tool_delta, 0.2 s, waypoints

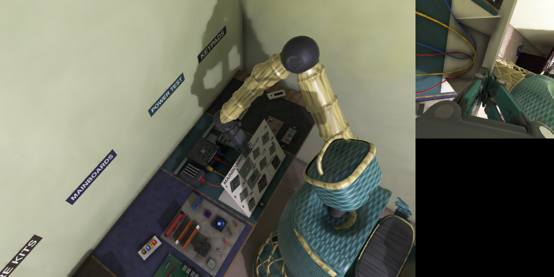R 43 1266 696, 42 86 -28, 71 -51 -48, 3. Base. Camera 1513, -10 85 53, 99 11 0

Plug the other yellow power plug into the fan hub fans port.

R500491491500500500497
